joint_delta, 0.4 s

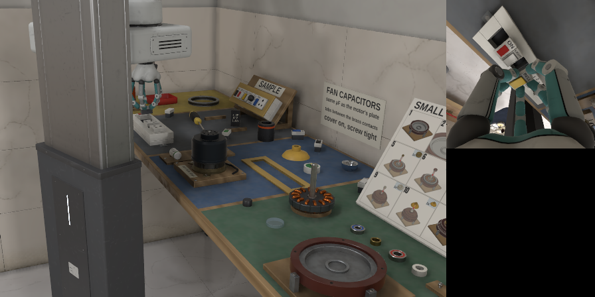R joints -48 50 113 0 18 160, 363 342 100, 0 0 -100, -37 -93 0, 22, tips 0 -17 147, 27 -9 146, 12 16 146, -12 16 146, -29 -10 147. Torso joints 860. Base. Camera -742 -1060 544, 69 64 -32, 68 -73 2

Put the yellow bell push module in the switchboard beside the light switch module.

R498529475500497502485t500511494i486501494m499491497r500492497l513502495 B500500500
